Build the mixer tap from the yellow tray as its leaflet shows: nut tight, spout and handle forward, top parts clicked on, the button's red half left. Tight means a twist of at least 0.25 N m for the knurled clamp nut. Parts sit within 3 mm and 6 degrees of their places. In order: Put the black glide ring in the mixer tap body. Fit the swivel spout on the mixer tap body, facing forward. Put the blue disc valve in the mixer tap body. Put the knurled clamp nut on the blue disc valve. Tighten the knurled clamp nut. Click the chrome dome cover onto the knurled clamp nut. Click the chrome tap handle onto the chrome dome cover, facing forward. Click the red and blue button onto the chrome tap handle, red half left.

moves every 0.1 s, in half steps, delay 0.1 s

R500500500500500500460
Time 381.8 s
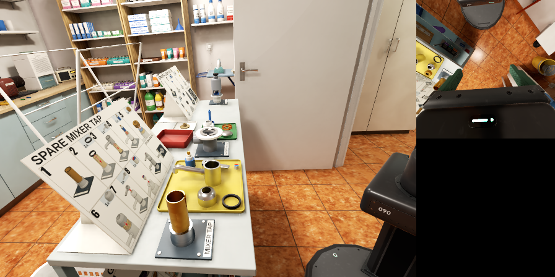C526 R580523307500600500564500423110e649455367

R492508509503494500460
R478520523507484499460
R465532533510478500500
R458538537513474500472
R454540542514472499500
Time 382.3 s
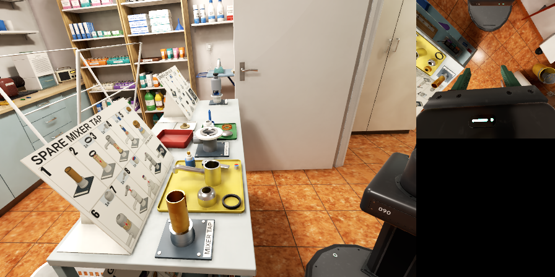C526 R574528312500600505572504431061e647455365

R451542544516470500500
R451544547516468500500
R449546548517466499500
R448546550517466499500
R448546547516468500500
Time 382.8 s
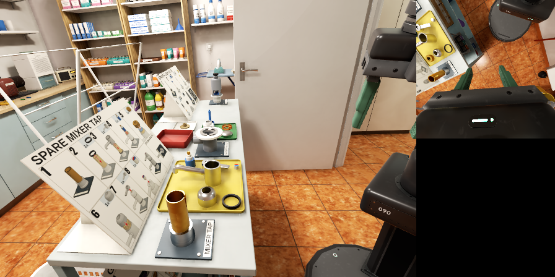C526 R561540324498598519589511456061e640455357

R448544547516468500500
R448544547516468500500
R448544547516466500500
R448544547517466502500
R448544547517466502500
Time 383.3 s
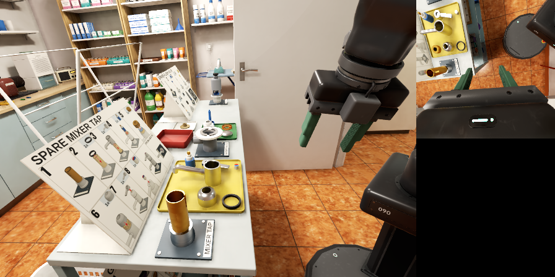C526 R547552336491595531598514487061e629457351

R447544545516468500500
R447544545516468500500
R447544545516466500500
R447544545516466500500
R447544545517468502500
